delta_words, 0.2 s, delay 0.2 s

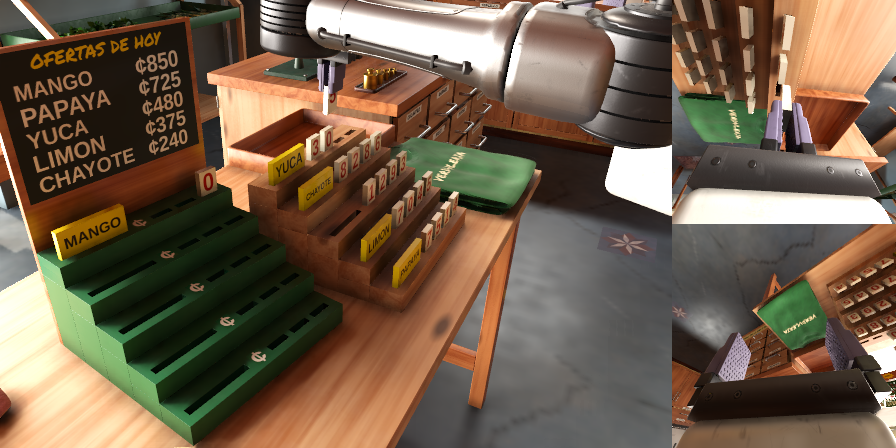R 462 144 1053, 0 100 0, -78 0 -62, 94. L -6 291 1041, -4 100 3, -86 -5 51, 9. Camera 573, 0 49 87, 100 -1 0

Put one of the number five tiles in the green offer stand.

R right 0 tipaway 0 L left 56 up 16 near 78 tipaway 1 cw 2 tipleft 2 close 9
